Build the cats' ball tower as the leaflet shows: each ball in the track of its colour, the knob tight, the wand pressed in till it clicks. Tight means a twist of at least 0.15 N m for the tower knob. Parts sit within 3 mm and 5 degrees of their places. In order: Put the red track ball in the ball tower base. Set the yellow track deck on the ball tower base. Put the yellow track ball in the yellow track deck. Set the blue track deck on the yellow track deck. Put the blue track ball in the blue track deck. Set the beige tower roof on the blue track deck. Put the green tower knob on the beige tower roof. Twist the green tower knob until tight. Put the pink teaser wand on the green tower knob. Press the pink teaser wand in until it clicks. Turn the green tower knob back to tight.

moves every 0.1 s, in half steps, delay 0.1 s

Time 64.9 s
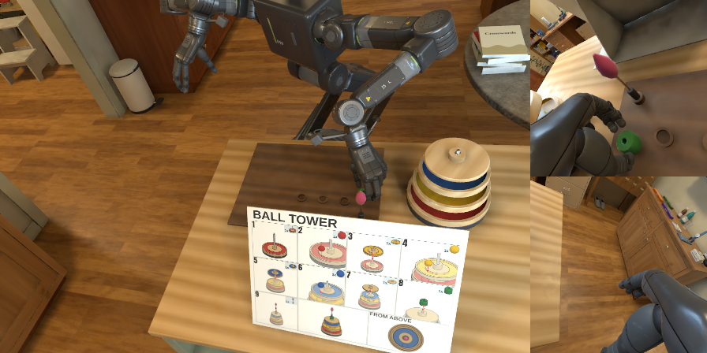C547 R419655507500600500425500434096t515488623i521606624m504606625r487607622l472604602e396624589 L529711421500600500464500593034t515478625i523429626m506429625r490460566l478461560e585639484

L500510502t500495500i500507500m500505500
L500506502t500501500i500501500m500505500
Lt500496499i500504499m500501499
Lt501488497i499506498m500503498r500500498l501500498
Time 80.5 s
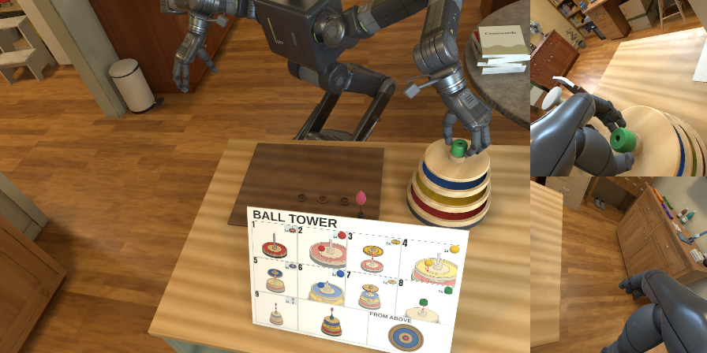C547 R419655507500600500425500434096t515488623i521606624m504606625r487607622l472604602e396624589 L582668412500600500424500565035t515479625i524429625m506428625r490460563l478460556e589614504

L500498502500382500500i500499501r500500502l500500502
L500498502500384500500r500500502l500500502
L501498504500384500500r500500502
L501498504500388500500t500497500i500503500m500503500l501501502e411534417
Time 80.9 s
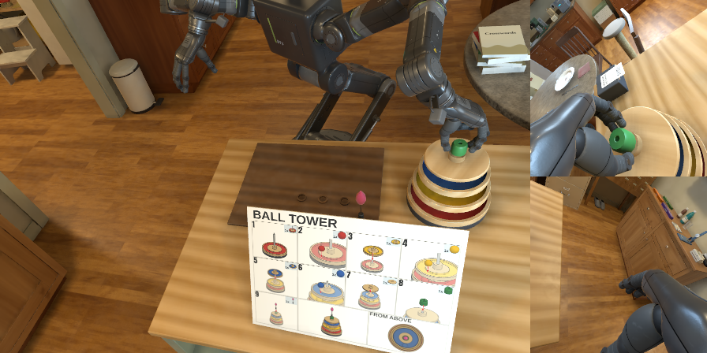C547 R419655507500600500425500434096t515488623i521606624m504606625r487607622l472604602e396624589 L581668412500600500401500490036t515479625i524428626m507428625r490460565l478460558e572615487

L499498504500416500500t500494500i500507500m500505500
L499498504500448500500i500507500m500505500
L501498504500494500500t500498500i500502500m500501500
L501498504500532500500t501494498i499504498m499504498r500500499l500500499
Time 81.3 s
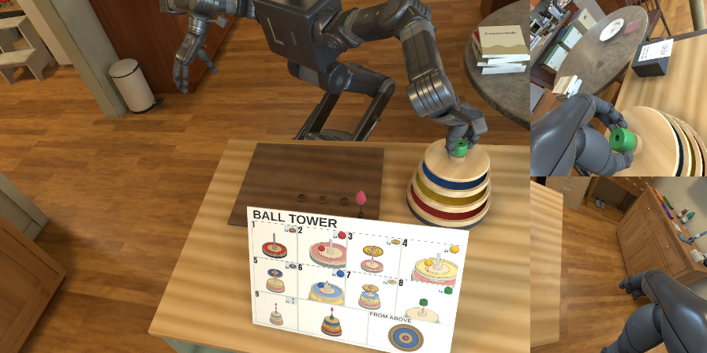C547 R419655507500600500425500434096t515488623i521606624m504606625r487607622l472604602e396624589 L581669412500600500412500452029t514476625i524432626m507431626r490460566l479461560e563619479

L499498504500572500500t502487497i499507498m499506498r500500497l500500498
L499498504500598500500t502481495i499510497m500508497l501500497e575468570
L499496504498614500500t501483495r500500497
L499496504498616500500t501483495m500508497r500500497l501499497
